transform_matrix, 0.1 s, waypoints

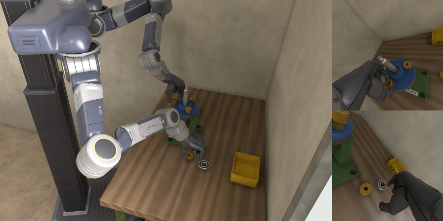R 460 -248 71, 0 -1 -100, 100 0 0, 32, tips 15 14 124, 15 79 125, 6 43 74, -10 40 66, -21 39 59. L 414 -16 192, 0 0 -100, -92 -39 0, 14, tips 13 -27 124, 16 -67 125, 6 -45 62, -10 -42 56, -22 -41 51. Base. Camera 248 -970 821, 11 81 -58, 99 -12 2
right matrix: -0.001 1.000 0.001 0.460 1.000 0.001 -0.006 -0.248 -0.006 0.001 -1.000 0.071; gripper: 0.032; thumb: 0.015 0.014 0.124; index: 0.015 0.079 0.125; middle: 0.006 0.043 0.074; ring: -0.010 0.040 0.066; little: -0.021 0.039 0.059
left matrix: 0.389 -0.921 -0.002 0.414 -0.921 -0.389 -0.004 -0.016 0.003 0.003 -1.000 0.192; gripper: 0.014; thumb: 0.013 -0.027 0.124; index: 0.016 -0.067 0.125; middle: 0.006 -0.045 0.062; ring: -0.010 -0.042 0.056; little: -0.022 -0.041 0.051
base: 0.000 0.000 0.000

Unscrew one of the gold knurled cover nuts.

right matrix: -0.001 1.000 0.003 0.460 1.000 0.001 -0.008 -0.248 -0.008 0.003 -1.000 0.071; gripper: 0.033; thumb: 0.015 0.013 0.124
left matrix: 0.245 -0.970 -0.001 0.413 -0.970 -0.245 -0.004 -0.016 0.003 0.002 -1.000 0.193; thumb: 0.013 -0.028 0.124; index: 0.016 -0.068 0.125; ring: -0.011 -0.042 0.056; little: -0.021 -0.041 0.051
